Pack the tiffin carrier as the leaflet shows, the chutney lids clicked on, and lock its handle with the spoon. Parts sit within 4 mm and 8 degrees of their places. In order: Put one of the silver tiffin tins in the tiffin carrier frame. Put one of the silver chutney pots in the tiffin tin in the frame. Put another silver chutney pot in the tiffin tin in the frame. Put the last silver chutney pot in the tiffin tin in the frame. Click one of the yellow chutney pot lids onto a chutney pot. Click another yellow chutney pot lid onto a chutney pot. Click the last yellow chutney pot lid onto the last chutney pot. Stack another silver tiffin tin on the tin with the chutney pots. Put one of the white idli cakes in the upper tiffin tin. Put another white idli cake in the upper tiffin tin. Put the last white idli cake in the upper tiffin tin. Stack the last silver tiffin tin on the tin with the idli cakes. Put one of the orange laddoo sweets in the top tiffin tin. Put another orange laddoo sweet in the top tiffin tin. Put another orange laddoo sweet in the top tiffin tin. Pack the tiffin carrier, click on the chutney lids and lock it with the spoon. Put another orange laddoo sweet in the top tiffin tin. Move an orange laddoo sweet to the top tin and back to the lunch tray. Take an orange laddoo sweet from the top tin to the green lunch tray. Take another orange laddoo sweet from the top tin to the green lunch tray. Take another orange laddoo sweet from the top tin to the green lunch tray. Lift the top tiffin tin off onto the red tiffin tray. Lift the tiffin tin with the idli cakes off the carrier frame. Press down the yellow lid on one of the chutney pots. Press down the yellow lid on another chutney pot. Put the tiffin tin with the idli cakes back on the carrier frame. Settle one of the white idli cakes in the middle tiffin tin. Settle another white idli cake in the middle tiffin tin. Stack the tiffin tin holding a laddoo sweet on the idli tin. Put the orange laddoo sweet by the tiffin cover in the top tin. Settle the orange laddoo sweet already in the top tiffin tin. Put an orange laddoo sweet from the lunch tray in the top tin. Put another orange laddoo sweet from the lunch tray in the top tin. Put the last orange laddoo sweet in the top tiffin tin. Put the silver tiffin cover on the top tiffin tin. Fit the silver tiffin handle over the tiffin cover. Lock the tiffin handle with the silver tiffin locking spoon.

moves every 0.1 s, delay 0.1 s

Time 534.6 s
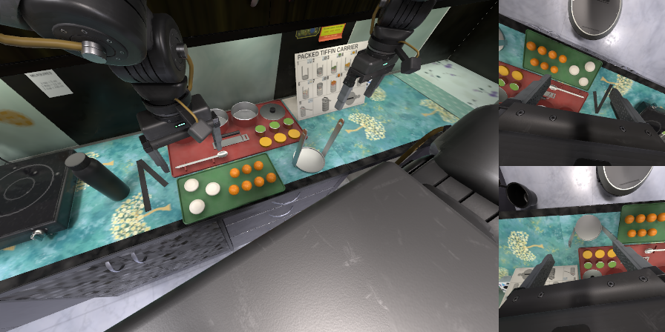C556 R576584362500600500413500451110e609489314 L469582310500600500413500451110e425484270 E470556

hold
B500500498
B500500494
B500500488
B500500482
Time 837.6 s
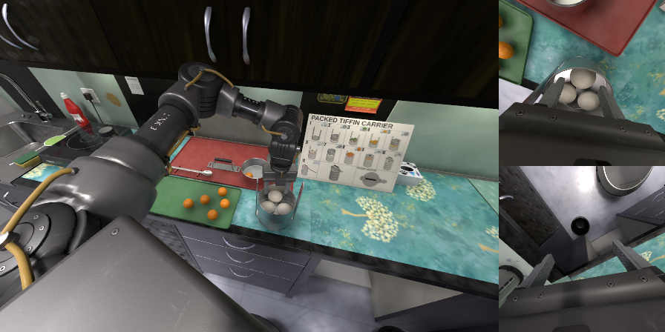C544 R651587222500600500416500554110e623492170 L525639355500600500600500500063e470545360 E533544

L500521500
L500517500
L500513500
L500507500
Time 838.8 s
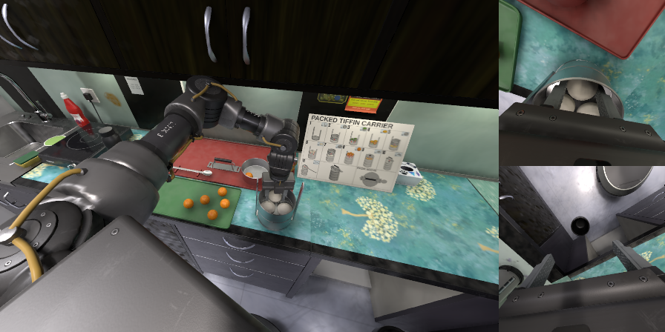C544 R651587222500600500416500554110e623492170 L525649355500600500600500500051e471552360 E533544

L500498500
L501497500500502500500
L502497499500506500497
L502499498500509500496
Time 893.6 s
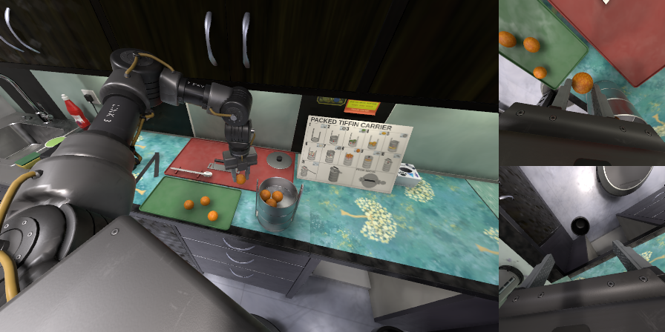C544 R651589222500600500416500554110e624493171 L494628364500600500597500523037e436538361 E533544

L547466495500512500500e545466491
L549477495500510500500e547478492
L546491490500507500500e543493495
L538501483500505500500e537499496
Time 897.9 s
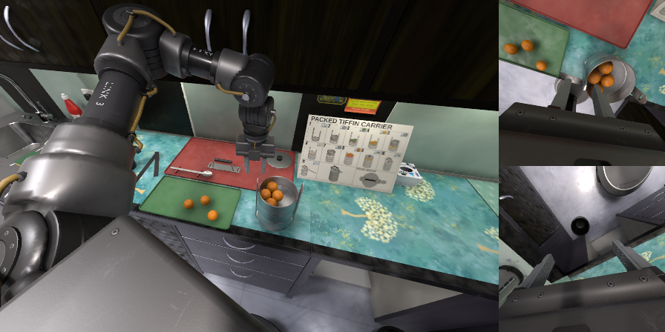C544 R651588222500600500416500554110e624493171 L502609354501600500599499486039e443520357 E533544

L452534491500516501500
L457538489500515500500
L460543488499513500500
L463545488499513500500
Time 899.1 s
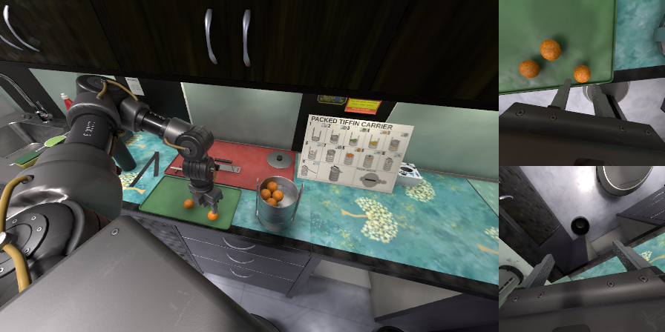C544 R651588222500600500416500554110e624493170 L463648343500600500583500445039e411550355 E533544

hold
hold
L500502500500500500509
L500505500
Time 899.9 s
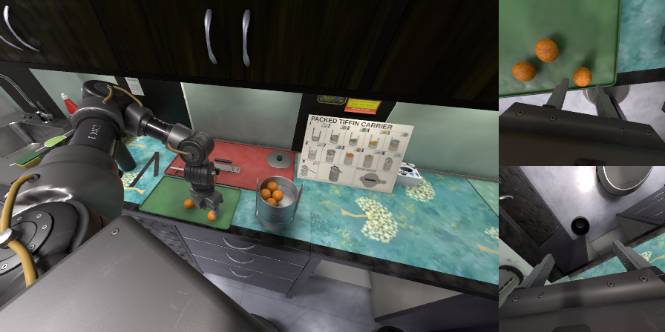C544 R651588222500600500416500554110e623493171 L463654343500600500583500445048e412553356 E533544

L499515500
L500509500
hold
hold
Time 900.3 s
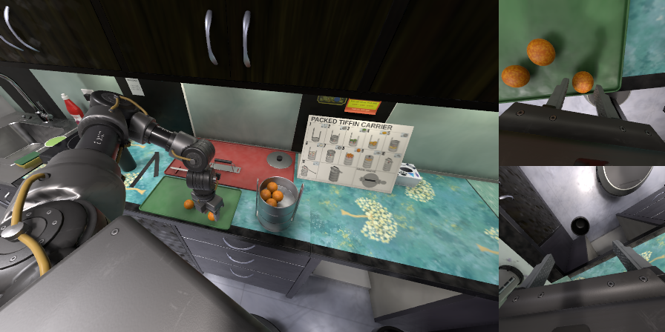C544 R651588222500600500416500554110e624493171 L463660343500600500583500445048e412559356 E533544

L500500500
hold
hold
L500500500500500500486
hold
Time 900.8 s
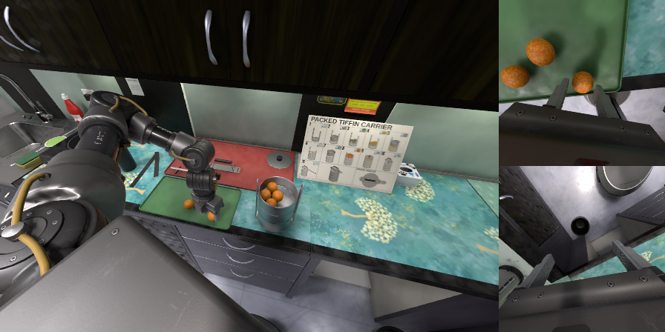C544 R651588222500600500416500554110e624493171 L463660343500600500583500445048e412559356 E533544

hold
hold
L500498500
L500495500500500500496
L501487501
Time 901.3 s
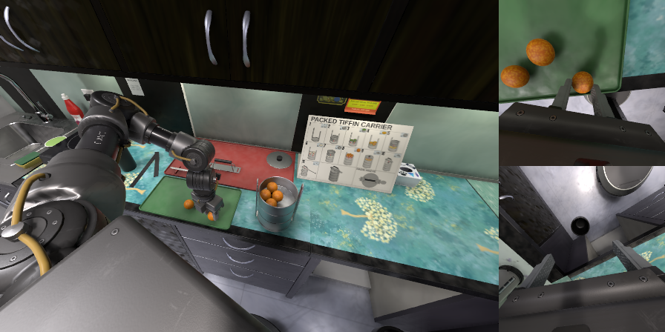C544 R651588222500600500416500554110e624493171 L463660343500600500583500445037e412559356 E533544

L504478503500501500500
L511467507500503500500
L521459513500505500500
L528454518500506501500
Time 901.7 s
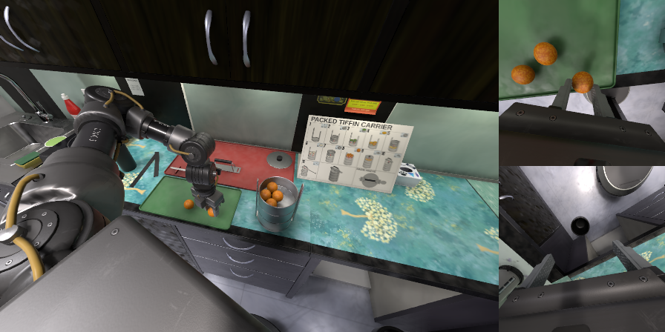C544 R651588222500600500416500554110e624493171 L464652344500600500583500444037e412555356 E533544

L532453520500506501500e524467507
L534453521500507500500e529464504
L535454520500507500500e530458502
L536454519500508500500e532459500
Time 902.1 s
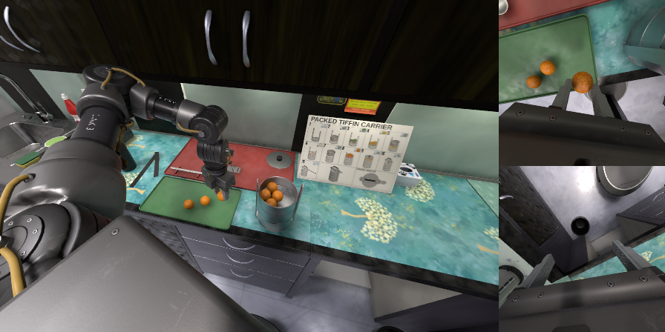C544 R651588222500600500416500554110e624493171 L476634352500600500578500437037e420542358 E533544

L538455517500509500500e534462499
L542459514500510500500e538463497
L546464512500512500500e544465495
L551474508500513500500
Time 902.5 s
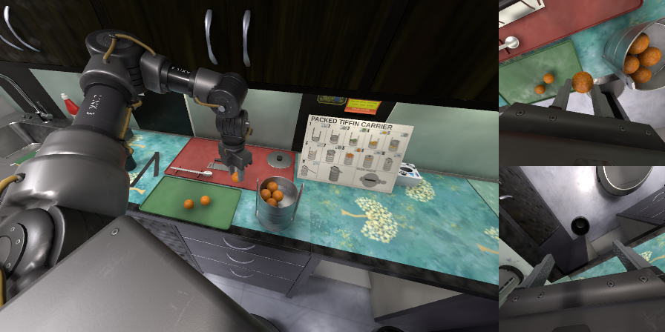C544 R651588222500600500416500554110e624493171 L491617358500600500570500428037e433527358 E533544

L555486502500513500500
L558499496500511500500
L557510490500509500500
L551514488500506499500
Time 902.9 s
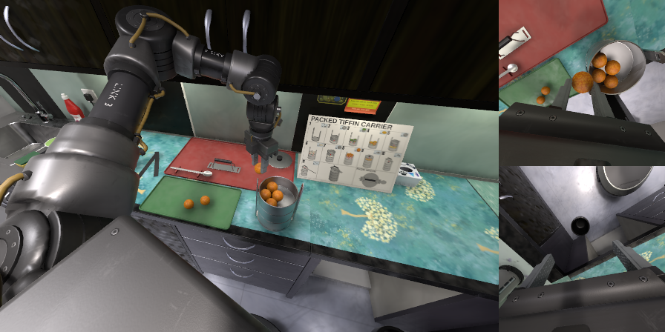C544 R651588222500600500416500554110e623492171 L511610360499600500557500418037e454521357 E533544

L542515487501504499500
L530512490
L518508493e520503496
L508504497
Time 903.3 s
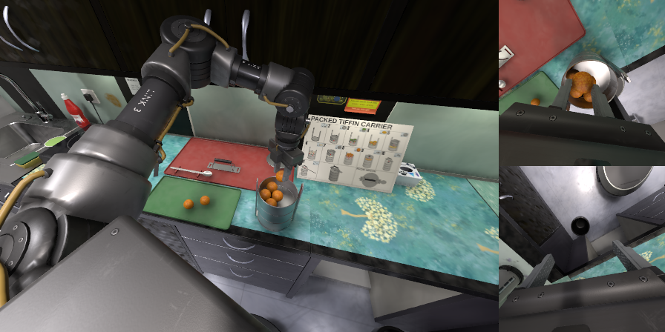C544 R651588222500600500416500554110e623492171 L528616355500600500551500414037e470524355 E533544

hold
L500501500
hold
hold
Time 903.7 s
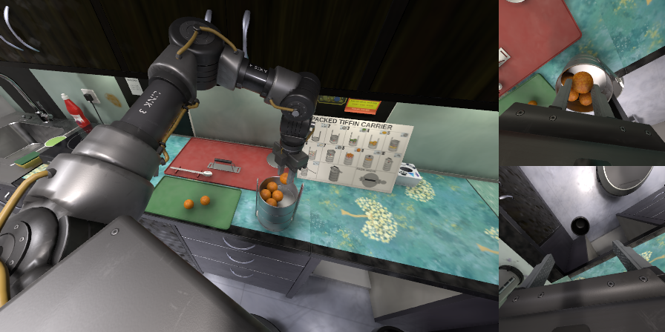C544 R651588222500600500416500554110e624493171 L530617354500600500552500414037e473525354 E533544

L500502500
L500504500500499500500
L500510500500498500500
L500515501500498500500
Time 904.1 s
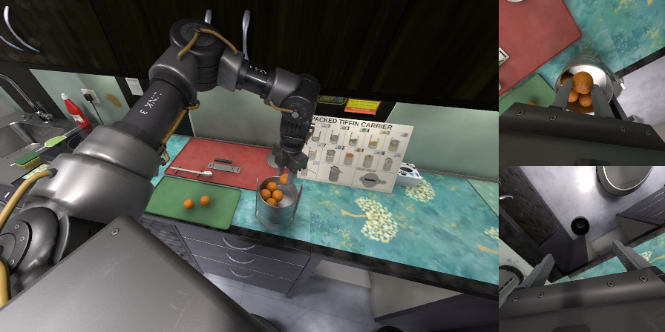C544 R651588222500600500416500554110e623493171 L530618354500600500552500415037e473525355 E533544

L501522501
L501524502
L501522501
L501518501
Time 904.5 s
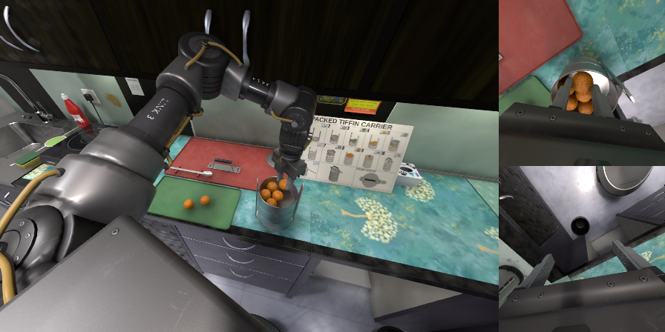C544 R651588222500600500416500554110e623493171 L531626355500600500553500415037e475530356 E533544

L500512500
L500507500
L500503500
hold
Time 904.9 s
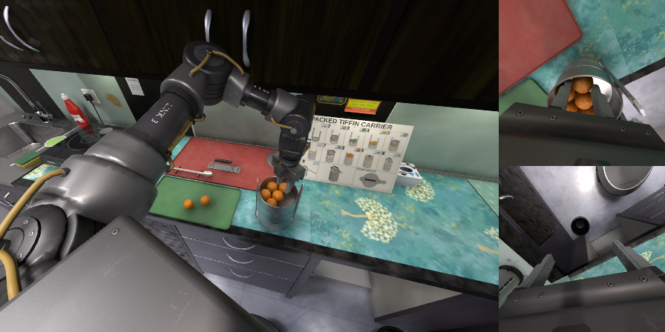C544 R651588222500600500416500554110e623493171 L531631355500600500553500415037e476534356 E533544

hold
hold
L499500500500500500510
hold
hold
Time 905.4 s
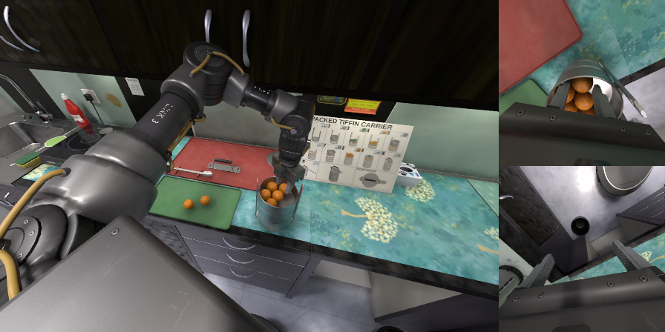C544 R651588222500600500416500554110e623493171 L531631355500600500553500415047e476535356 E533544

hold
L500498500
L500496500500500500492
L500491499
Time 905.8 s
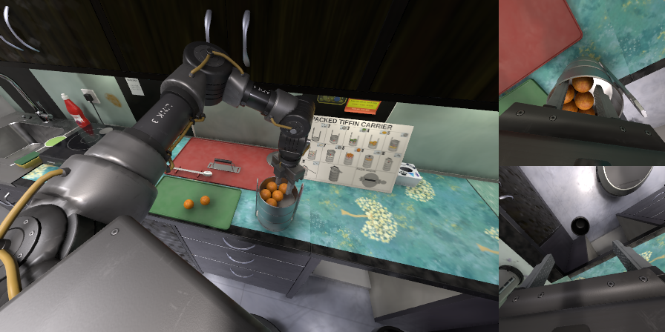C544 R651588222500600500416500554110e623493171 L531631355500600500553500415047e476534356 E533544

L499485497
L499480497
L500479498
L500482499
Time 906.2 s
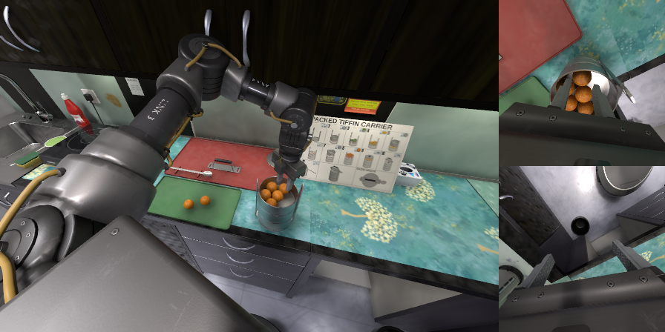C544 R651588222500600500416500554110e623493171 L531625354500600501553500415039e475531356 E533544

L500487500
hold
L500498500
hold
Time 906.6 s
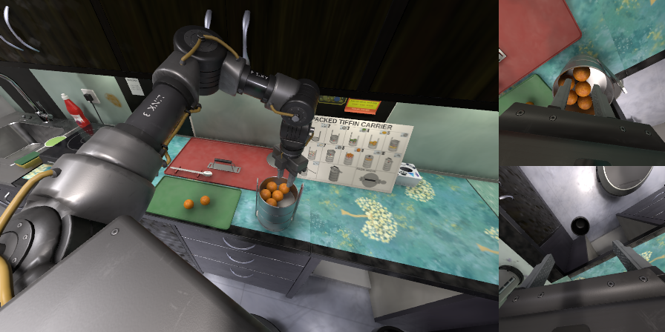C544 R651588222500600500416500554110e623493171 L531621354500600500553500415039e474528355 E533544

L500499500
hold
L499499500500499500509
L497499501500498500500
L492499504500496500500
L480497509500491500500
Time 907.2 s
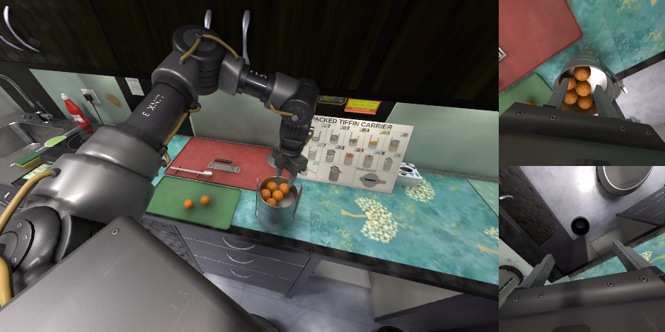C544 R651588222500600500416500554110e623493171 L530620354500600500555500416048e473528355 E533544

L468495513500485500500e468495506
L455495517500479499500e454497508
L447498519501476499500e445500508
L442504517501475499500e441505507
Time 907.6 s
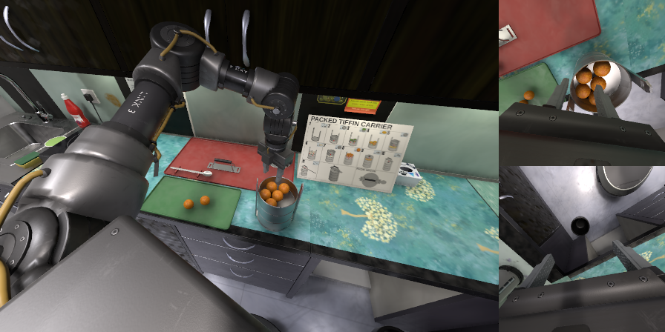C544 R651588222500600500416500554110e623493171 L517619360501600501571500430048e462526357 E533544

L442510514502476499500e443509504
L443518508501478500500e447513502
L444524503500480501500
L446528499498482501500
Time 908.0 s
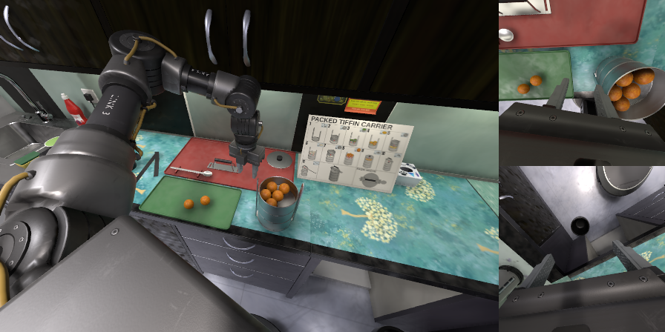C544 R651588222500600500416500554110e624493171 L495623364501600503589500455048e441530359 E533544

L447530498498482501500
L448532498498482500500
L449532498499481500500
L450532498499480500500
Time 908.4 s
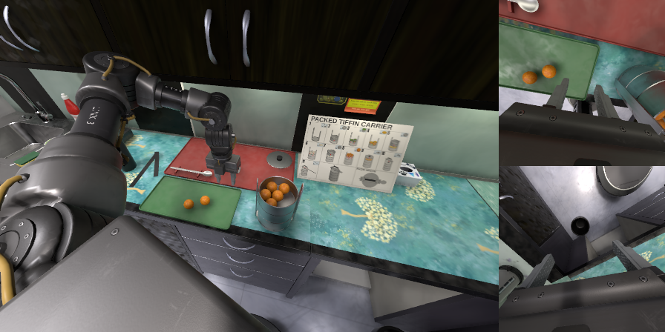C544 R651588222500600500416500554110e623493171 L475635364501600500598500478048e422538358 E533544

L452530498500480501500
L457526499500481501500e463523486
L464521499500484500500
L477513500500490500500
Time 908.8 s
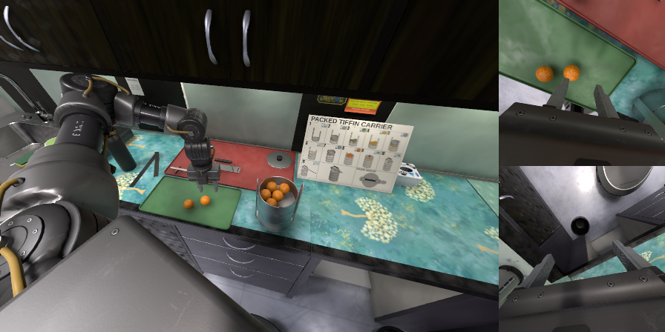C544 R651588222500600500416500554110e624493171 L457646363500600500600500504048e406548353 E533544

L487508500500495500500
hold
L499501500500499500500
hold
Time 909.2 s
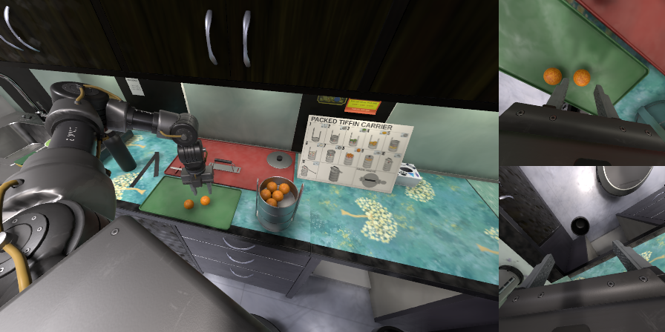C544 R651588222500600500416500554110e624493171 L452649363500600500599500511048e401551350 E533544

hold
hold
L500502500
L500505500
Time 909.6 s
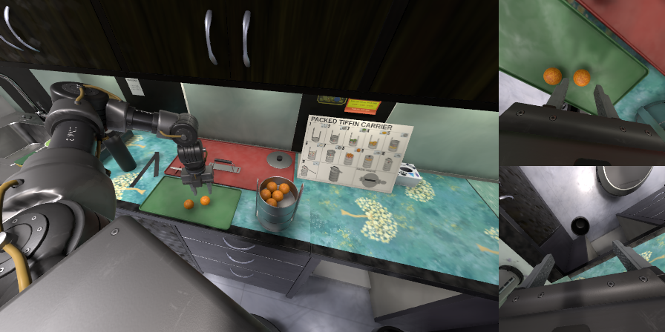C544 R651588222500600500416500554110e624493171 L452649363500600500599500511048e401551350 E533544

L500512500
L500518500
L500521500
L500520500
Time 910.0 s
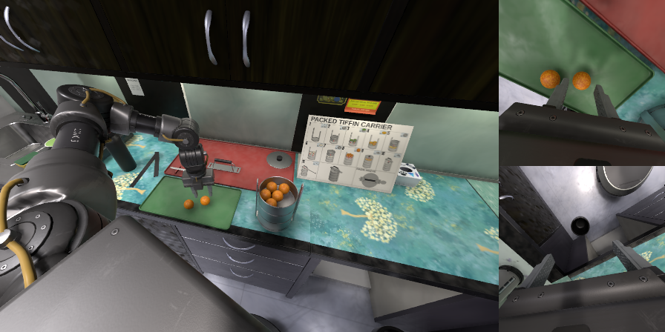C544 R651588222500600500416500554110e624493171 L452655363500600500599500511048e401553351 E533544

L500515500
L500509500
hold
hold
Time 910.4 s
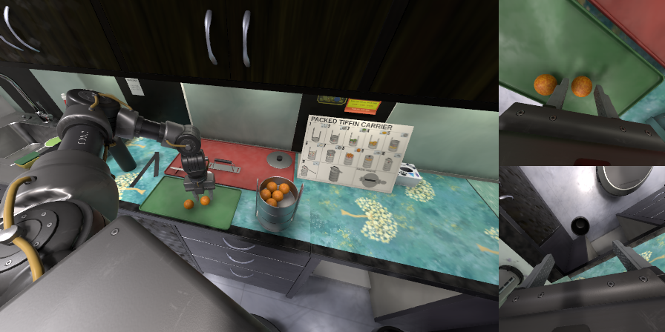C544 R651588222500600500416500554110e624493171 L452660363500600500599500511048e403556352 E533544

hold
L500500500500500500486
hold
hold
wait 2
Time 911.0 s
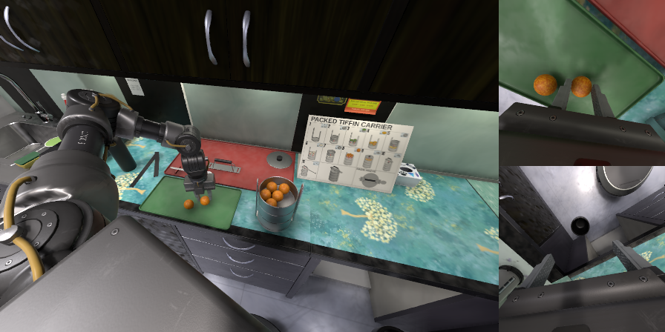C544 R651588222500600500416500554110e624493171 L452660363500600500599500511037e403556352 E533544

hold
L500498500500500500496
L500495500
L502487500501499500500
L507476499500497500500
L515465497500494500500
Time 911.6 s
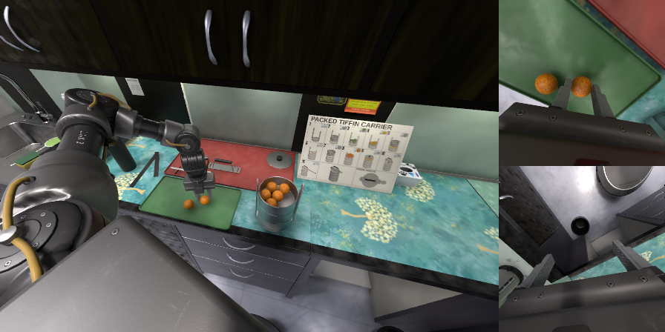C544 R651588222500600500416500554110e624493171 L453658363500600500599500511037e403555352 E533544

L525457496500490500500
L534452494500486501500
L538452494500485501500
L540452494499484500500e534465510
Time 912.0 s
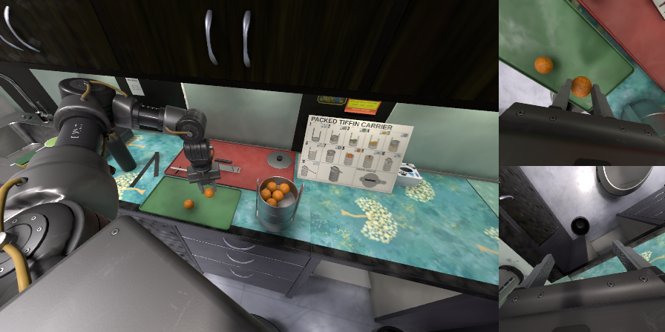C544 R651588222500600500416500554110e624493171 L461643362500600500597499523037e406549353 E533544

L540453494499484500500e536458507
L540453494500484500500e538454504
L542454493500484500500e539457501
L544456492500484500500e540462500
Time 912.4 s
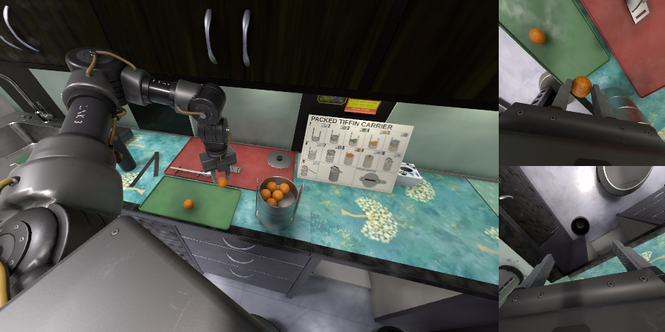C544 R651588222500600500416500554110e624492171 L476624359500600500590500544037e420534356 E533544

L547459492499484500500e545461496
L550464490499484500500e547465495
L553471489500484500500e549474495
L556483486500484500500e553486497
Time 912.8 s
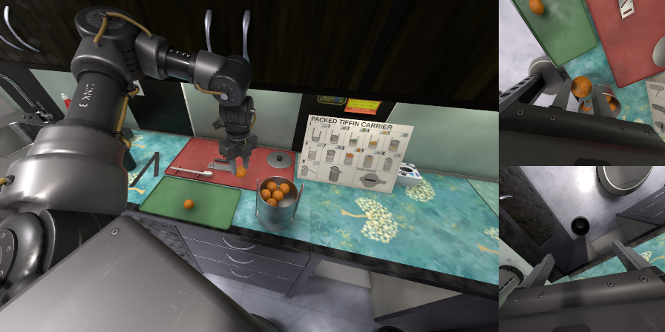C544 R651588222500600500416500554110e624493171 L494608356500600500579500562037e436519355 E533544

L557497485500484500500e557496498
L558511485500483500500e559505498
L555522486500483500500
L548528487500485499500
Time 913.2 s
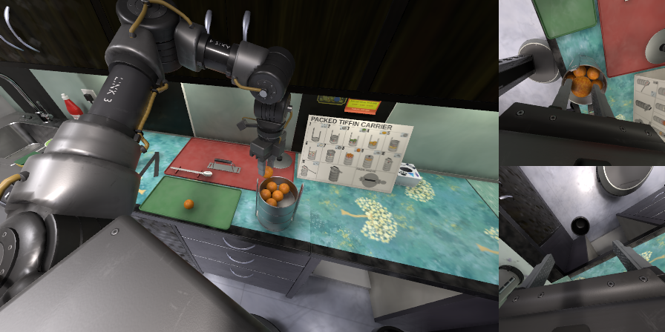C544 R651588222500600500416500554110e624493171 L516605351499600500563500577037e458516354 E533544

L539527490500488499500
L527521493500491499500
L516514496500494499500
L507507498501497499500
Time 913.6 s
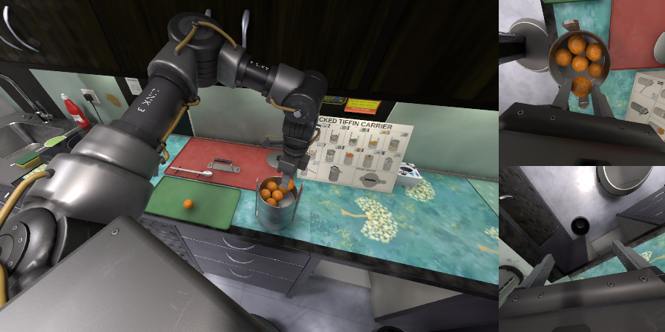C544 R651588222500600500416500554110e623492171 L532615347499600499549501587037e475523353 E533544

hold
hold
L500500500
L500500500
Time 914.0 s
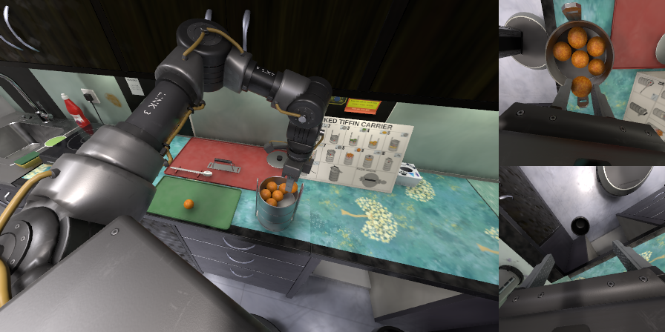C544 R651588222500600500416500554110e623493171 L534617346500600500546500589037e477525353 E533544

hold
L499502500
L499505500500501500500
L499511500500502500500
L500516500500502500500
L501521500
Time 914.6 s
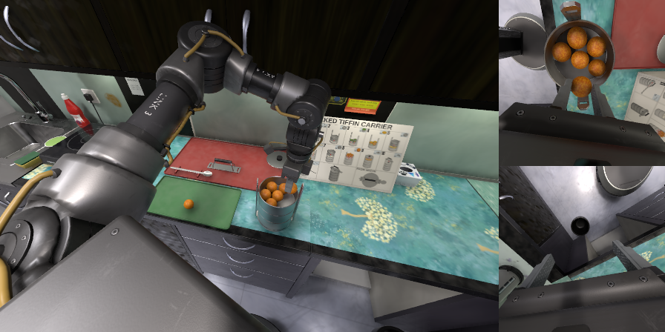C544 R651588222500600500416500554110e623493171 L534619346500600500547500588037e477526354 E533544

L502524500500501500500
L502523500
L501518500e505510501
L500512500e504506500
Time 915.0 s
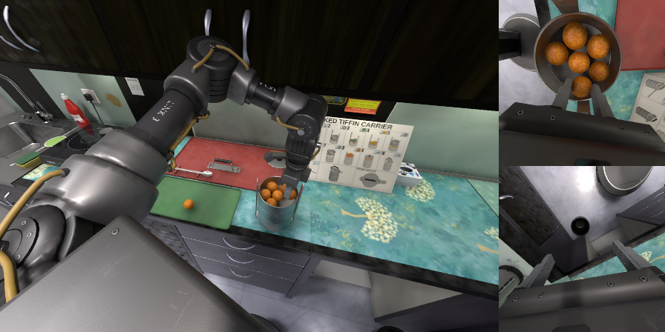C544 R651588222500600500416500554110e623493171 L534627346500600500549500587037e479532355 E533544

L500507499e502503500
hold
L500501500
hold
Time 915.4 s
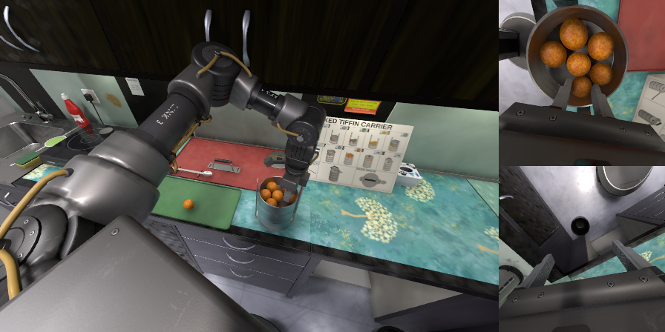C544 R651588222500600500416500554110e624493171 L535631346500600500549500587037e480534355 E533544

hold
L500500500500500500510
hold
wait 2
L499498500
